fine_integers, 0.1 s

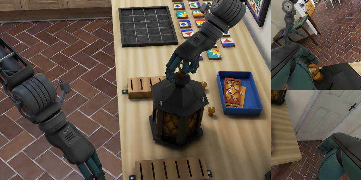R 265 -260 1005, 1 0 -100, 98 17 1, 96, tips 15 -12 123, 21 106 124, 4 106 125, -13 107 122. L 215 134 1052, -1 -11 -99, 12 99 -11, 72, tips 15 -3 125, 24 -91 126, 6 -90 125, -10 -40 66. Base. Camera 733 -499 1752, -55 47 -69, 65 76 0
26500,-25967,100522,20182,24020,135,9600,1495,-1203,12307,2111,10565,12424,395,10634,12532,-1255,10669,12162,21508,13386,105189,1907,31295,-1791,7204,1536,-325,12471,2394,-9052,12564,609,-9007,12520,-1012,-4005,6550,0,0,0

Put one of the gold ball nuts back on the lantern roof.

26501,-25970,100533,20180,24018,128,9600,1492,-1201,12307,2112,10562,12425,393,10631,12533,-1256,10666,12164,21440,13309,106789,1917,31308,-1802,7195,1543,-338,12474,2398,-9031,12566,603,-9078,12532,-1010,-4006,6562,-5,-10,0
